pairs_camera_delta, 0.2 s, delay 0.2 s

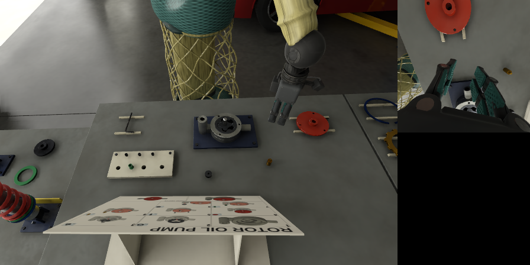R 260 -62 691, 5 58 81, -41 75 -52, 42. Base. Camera 632, -6 -59 -81

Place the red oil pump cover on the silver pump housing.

position x=+103 y=-1 z=+15 rotation rx=-1.2 ry=-13.6 rz=-19.2 | base forward=+0 left=+0 turn_left=+0.0
